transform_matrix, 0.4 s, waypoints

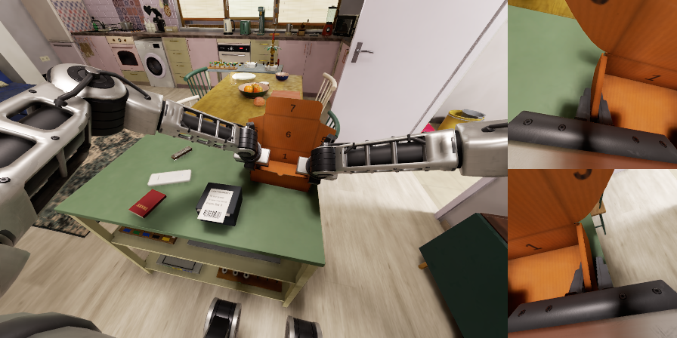R 574 -99 23, 63 -6 -77, -8 -100 1, 16. L 593 97 18, 57 -5 -82, -8 -100 0, 8. Base. Camera 120 16 436, 72 14 -68, 19 -98 0
right matrix: 0.770 -0.082 0.633 0.574 -0.060 -0.997 -0.056 -0.099 0.636 0.005 -0.772 0.023; gripper: 0.016
left matrix: 0.820 -0.082 0.567 0.593 -0.065 -0.997 -0.050 0.097 0.569 0.004 -0.822 0.018; gripper: 0.008
base: 0.000 0.000 0.000

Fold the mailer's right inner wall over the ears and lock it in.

right matrix: 0.774 -0.090 0.626 0.574 -0.059 -0.996 -0.070 -0.106 0.630 0.018 -0.776 -0.001; gripper: 0.015
left matrix: 0.819 -0.084 0.567 0.593 -0.066 -0.996 -0.052 0.098 0.569 0.005 -0.822 0.015
base: 0.000 0.000 0.001
